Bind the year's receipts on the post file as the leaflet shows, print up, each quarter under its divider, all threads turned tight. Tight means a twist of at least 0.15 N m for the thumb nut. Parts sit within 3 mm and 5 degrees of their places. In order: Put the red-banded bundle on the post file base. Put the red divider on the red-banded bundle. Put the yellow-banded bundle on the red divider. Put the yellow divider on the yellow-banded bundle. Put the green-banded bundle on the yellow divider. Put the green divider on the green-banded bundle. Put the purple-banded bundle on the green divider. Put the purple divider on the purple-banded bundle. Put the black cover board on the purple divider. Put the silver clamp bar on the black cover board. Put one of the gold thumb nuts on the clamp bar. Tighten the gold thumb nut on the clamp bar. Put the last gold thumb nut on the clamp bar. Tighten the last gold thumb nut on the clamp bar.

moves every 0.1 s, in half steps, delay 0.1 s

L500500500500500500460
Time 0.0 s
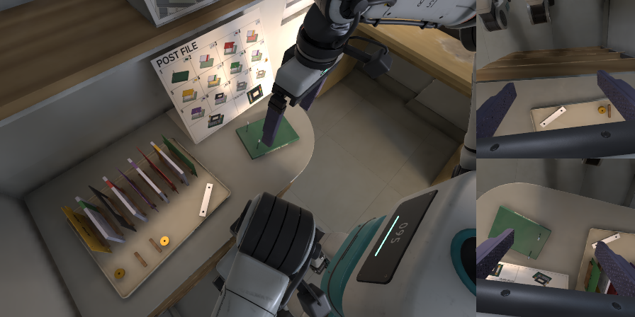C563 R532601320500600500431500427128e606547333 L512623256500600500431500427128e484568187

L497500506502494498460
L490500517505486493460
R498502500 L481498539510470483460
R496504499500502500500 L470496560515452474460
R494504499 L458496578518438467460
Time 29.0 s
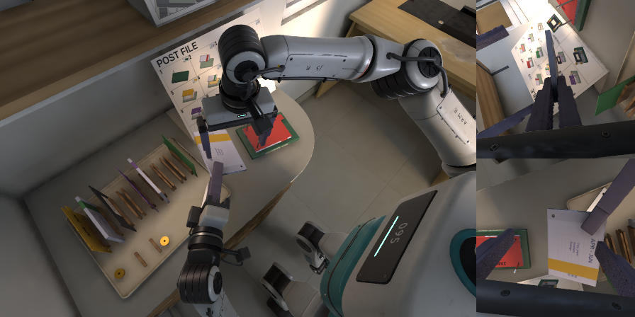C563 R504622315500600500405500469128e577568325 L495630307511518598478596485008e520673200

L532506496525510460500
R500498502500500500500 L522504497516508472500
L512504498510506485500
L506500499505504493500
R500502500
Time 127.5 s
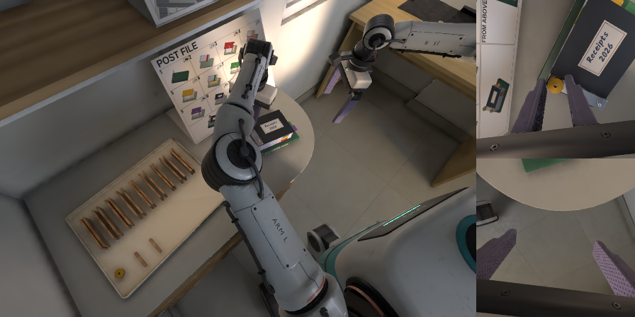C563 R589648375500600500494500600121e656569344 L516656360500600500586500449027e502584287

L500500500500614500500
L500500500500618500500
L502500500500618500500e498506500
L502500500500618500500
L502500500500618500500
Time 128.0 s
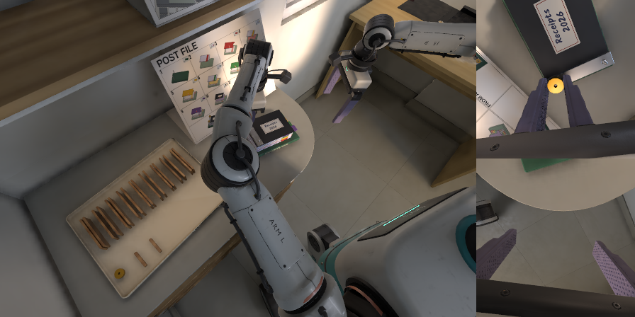C563 R589648375500600500494500600121e656569344 L516656360500600500495500400024e501586287

L502500500500618500500e498508500
L502500500500618500500
L502500500500618500500
L502500500498618500500e502506502
L502500500498618500500
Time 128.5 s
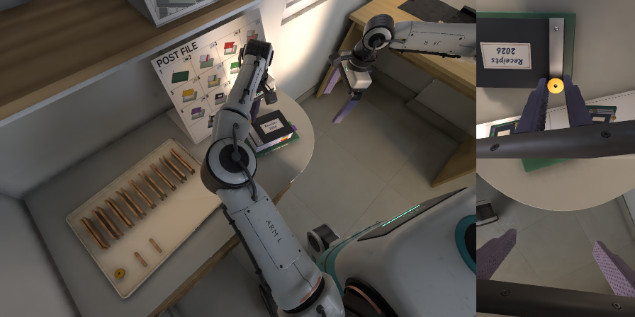C563 R589648375500600500494500600121e656569344 L516656360500600500408500461024e500589287

L502500500500618500500e498504498
L502500500500618500500
L502500500500618500500
L502500500500618500500e500502502
L502502500500620500500
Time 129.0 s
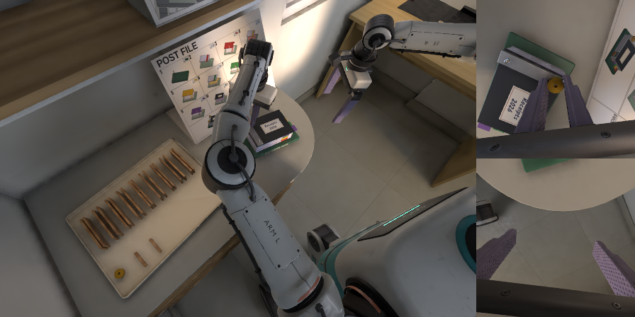C563 R589648375500600500494500600121e656569344 L516656360500600500424500565024e500590287

L502502500500620500500
L500502500498618500500e502502500
L500502500498618500500
L500502500500618500500
L500502500500618500500
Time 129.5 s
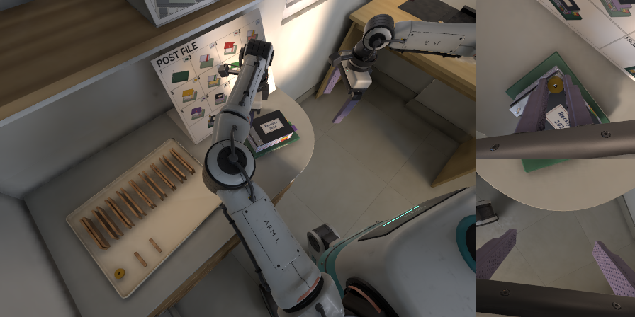C563 R589648375500600500494500600121e656569344 L516656360499600500527500596024e500592287

L500502500500618500500e498502500
L500502500500618500500
L500502500500618500500
L500502500498610500510e502500500
L500502500498570500506
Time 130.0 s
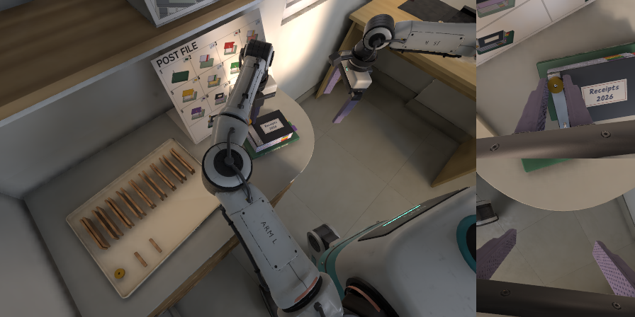C563 R589648375500600500494500600121e656569344 L516656360500600501598500519024e499592287

L500502500500528500500
hold
L500500500
hold
hold
hold
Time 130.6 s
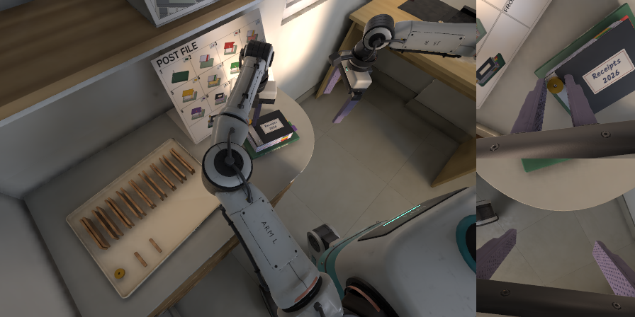C563 R589648375500600500494500600121e656569344 L516656360500600500600500497030e499592287

hold
L500500500500450500500
L500500500500400500500
L500500500500384500500e502496500
L500500500500384500500
L500500500500382500500
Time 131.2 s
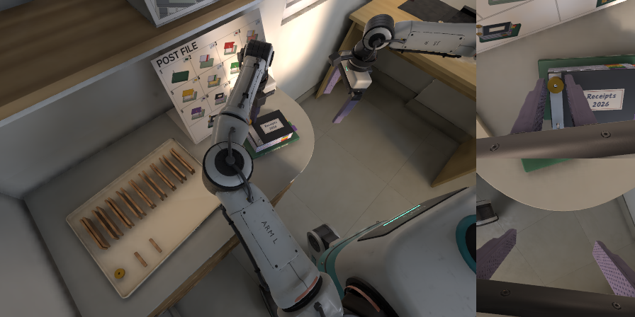C563 R589648375500600500494500600121e656569344 L516656360500600500571500570030e500592287

L500500500500382500500e502494500
L500500500500382500500
L500498500500382500500
L500500500500382500500e502494500
L500500500500382500500
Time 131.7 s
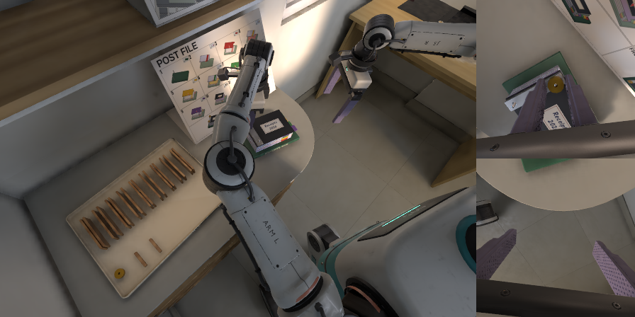C563 R589648375500600500494500600121e656569344 L516656360500600500468500595030e500591287

L500500500500382500500
L500500498500382500500e500494500
L500500498500382500500
L500500500500382500500e502490500
L500500500500382500500
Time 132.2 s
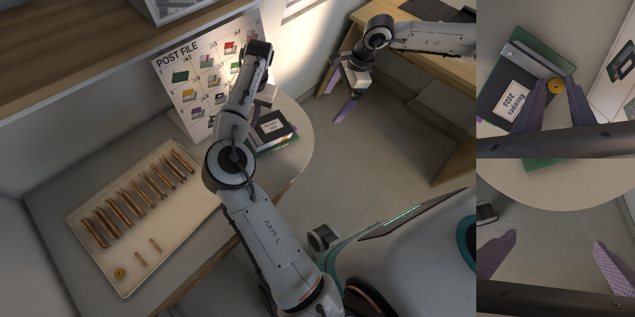C563 R589648375500600500494500600121e656569344 L516656360500600500401500512030e500589287

L500498502500382500500
L500500500500382500500e502492498
L500502500500382500500
L500500500502382500500
L500500500502382500500e497490494
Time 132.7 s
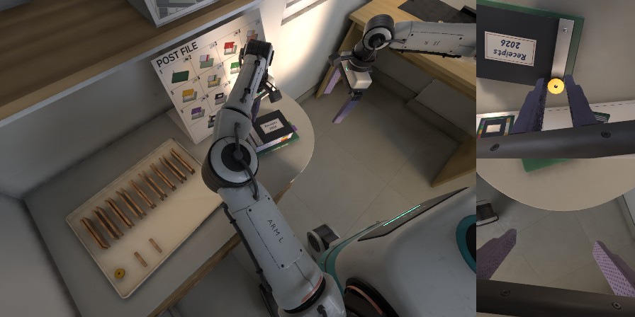C563 R589648375500600500494500600121e656569344 L516656360500600500446500416030e500588287

L500498500500382498500
L500498500500382498500
L500500500500382500500e502492498
L500500500500382500500
L502500500500382500500e504490499
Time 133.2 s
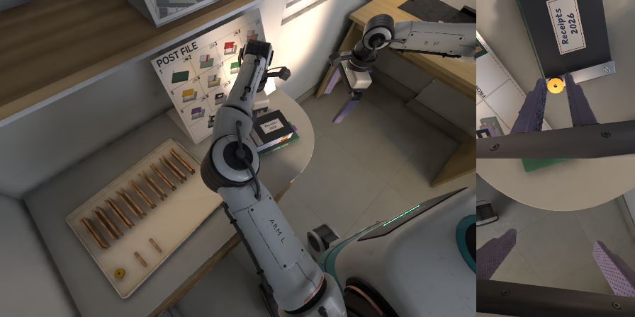C563 R589648375500600500494500600121e656569344 L516656360500600500553500415030e501585287

L500500500500390500486
L500500500500430500500
L500500500500480500500
L500500500500544500500e500498498
L500500500500594500500
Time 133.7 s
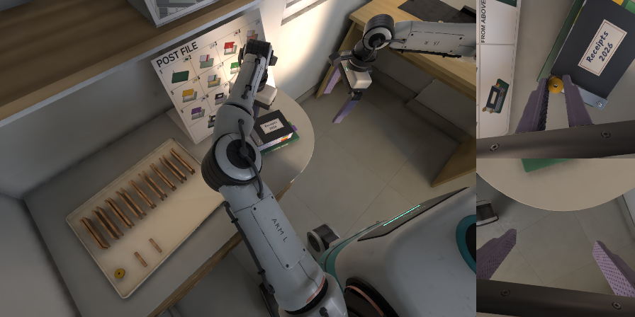C563 R589648375500600500494500600121e656569344 L516656360500600500581500441023e501584287

L500500500500614500500
L502500500500618500493e498504498
L502500500500618500500
L502500500500618500500
L502500500500618500500
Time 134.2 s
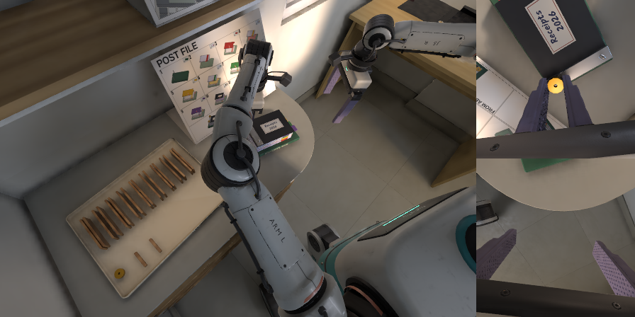C563 R589648375500600500494500600121e656569344 L516656360500600500484500401022e501587287

L502500500500618500500e498506500
L502500500500618498500
L502500500500618498500
L502500500500618500500e500504500
L502500500500618500500
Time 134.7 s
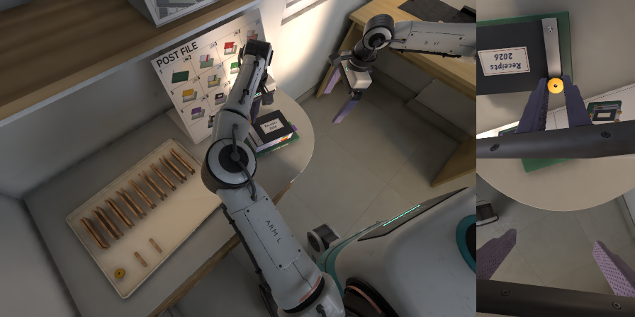C563 R589648375500600500494500600121e656569344 L516656360500600500404500471022e500589287

L502502500500618500500
L502502498500618500500e498502500
L502502498500620500500
L500502498500620500500
L500502500498618500500
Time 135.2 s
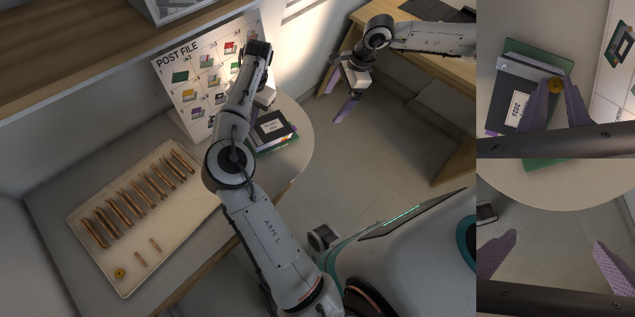C563 R589648375500600500494500600121e656569344 L516656360500600500433500574022e500590287

L500502500498618500500e504502501
L500502500500618500500
L500502500500618500500
L500502500500618500500e498502498
L500502500500618500500
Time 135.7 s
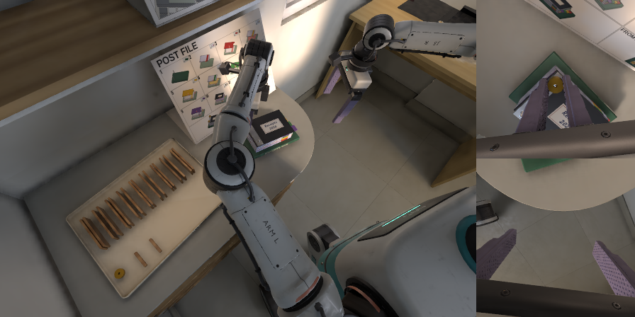C563 R589648375500600500494500600121e656569344 L516656360499600500537500593022e500591287

L500502500500618500500
L500502500500618500500
L500502500500618500500e498502500
L500502500500610500510
L500502500500572500507
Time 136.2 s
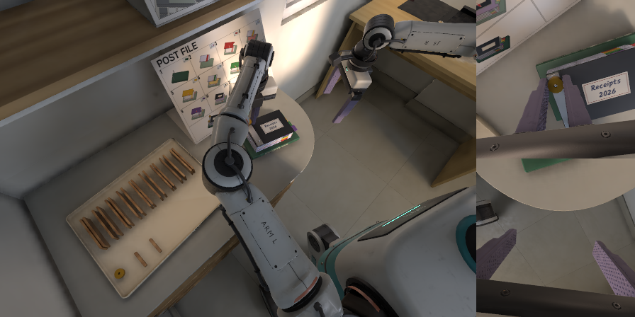C563 R589648375500600500494500600121e656569344 L516656360500600501600500510022e499593287

L500502500500528500500
L500500500500506500500
hold
hold
hold
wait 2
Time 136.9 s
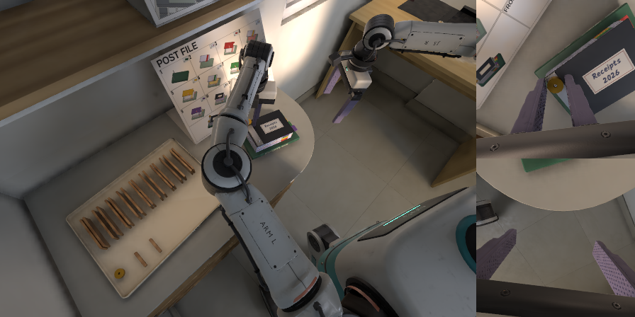C563 R589648375500600500494500600121e656569344 L516656360500600501600500497029e499593287

L500500500500450500500
L500500500500400500500e504490503
L500500500500384500500
L500500500500382500500
L500500500500382500500
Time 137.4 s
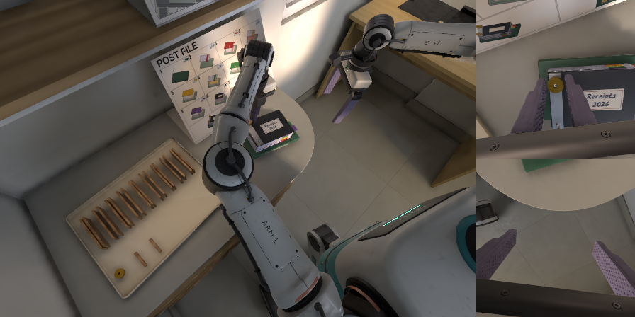C563 R589648375500600500494500600121e656569344 L516656360499600500571500571029e500592287

L500500500500382500500e502494500
L500500500500382500500
L500500500500382500500
L502500500500382500500e502494500
L500500500500382500500
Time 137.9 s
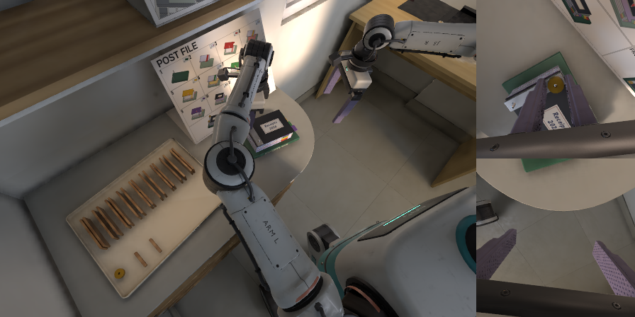C563 R589648375500600500494500600121e656569344 L516656360500600500467500594029e500591287

L500498500500382500500
L500500498500382500500e500492498
L500500498500382500500
L500500500500382500500
L500500502500382500500e502494498
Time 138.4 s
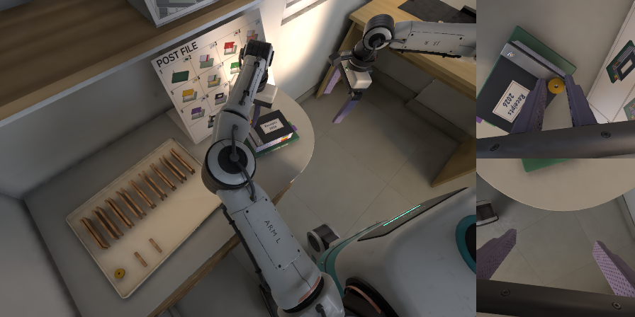C563 R589648375500600500494500600121e656569344 L516656360500600500401500512029e500590287

L500500500500382500500
L500498500500382500500e502490498
L500500500500382500500
L500500500500382500500
L500500500502382500500e500490500
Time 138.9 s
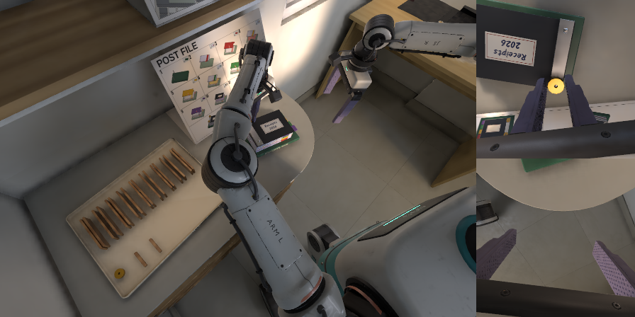C563 R589648375500600500494500600121e656569344 L516656360500600500446500416029e501588287

L500500500502382500500
L500498500500382498500
L500500500500382498500e504488499
L500502500500382500500
L500500500500382502500
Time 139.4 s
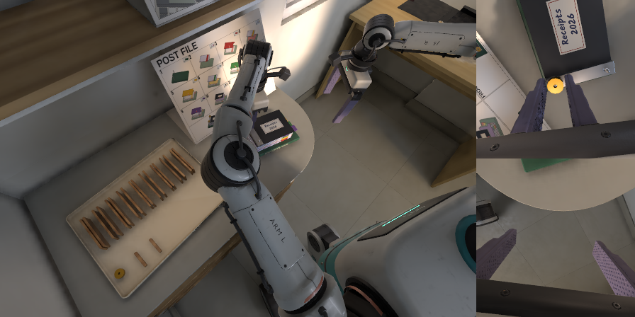C563 R589648375500600500494500600121e656569344 L516656360500600500553500415029e501585287

L500500500500390500486
L500500500502430500500
L500500500500480500500
L500500500500540500500e500500500
L500500500500588500500
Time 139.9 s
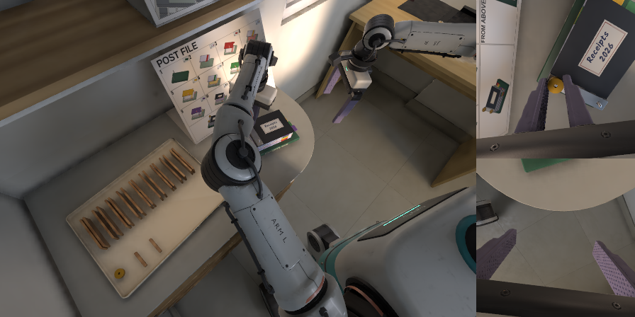C563 R589648375500600500494500600121e656569344 L516656360500600500582500443024e501585287

L500500500500608500500e498504500
L500500500500610500500
L500500500500610500500
L500500500500610500500
L500500500500610500500e500504502
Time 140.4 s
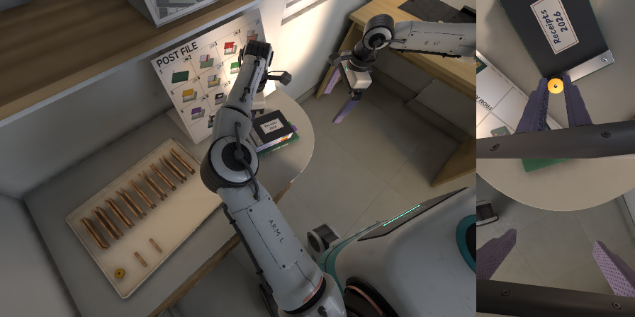C563 R589648375500600500494500600121e656569344 L516656360500600500493501400022e500587287

L500502500500612500500
L500502500500612500500
L500502500500610500500e500506502
L500502500500610500500
L500502500500612500500
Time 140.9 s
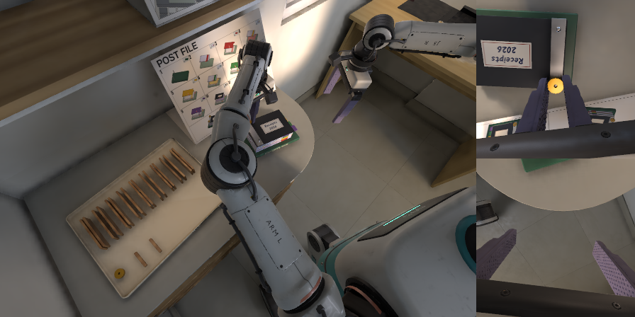C563 R589648375500600500494500600121e656569344 L516656360501600500410501456022e500589287

L500502500500612500500e500504502
L500502500500610500500
L502502500500610500500
L502502500500612500500
L502502500500612500500e500502500
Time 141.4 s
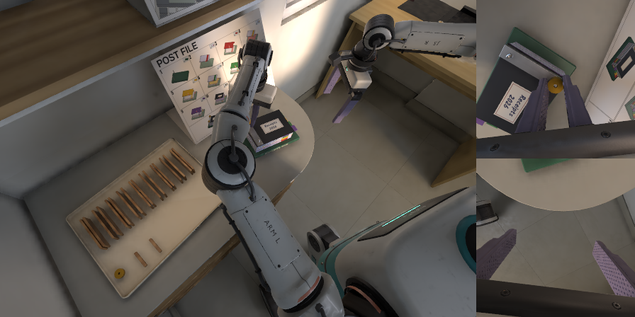C563 R589648375500600500494500600121e656569344 L516656360500600500417501556022e500591287

L502502500500612500500
L502502500500612500500
L502504500500612500500e500502500
L502504500500612500500
L502504500500612500500
